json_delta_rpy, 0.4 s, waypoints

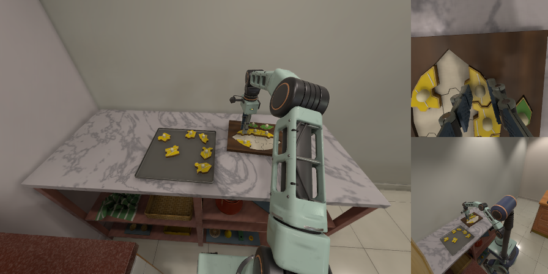R 677 -32 50, 1 -1 -100, 99 12 1, 27. Base. Camera 3 140 583, 74 5 -67, 6 -100 0

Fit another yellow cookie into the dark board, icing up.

{"arm": {"position": {"x": 0.0, "y": -0.1, "z": 11.0}}, "base": {"forward": 0.0, "left": 0.1, "turn_left": 0.0}}
